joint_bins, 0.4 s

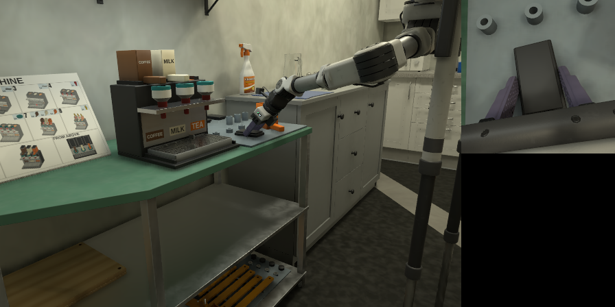R joints -101 80 108 114 -45 -44 135, 695 322 827, 65 16 -75, 24 -97 0, 57. Torso joints 668. Base. Camera -243 1201 1103, 74 -61 -27, -64 -77 -3

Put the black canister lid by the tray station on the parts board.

128 128 128 128 128 128 128 173 128 128 128 128
